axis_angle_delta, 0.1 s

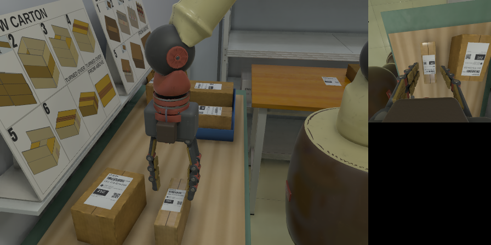R 487 197 127, 0 -2 -100, 99 -12 1, 63. Camera 409 708 542, 10 -88 -47, -99 -10 -1

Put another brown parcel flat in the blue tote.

position: 0.0 0.5 -0.2; rotation: 0.35 0.21 0.91 1.2
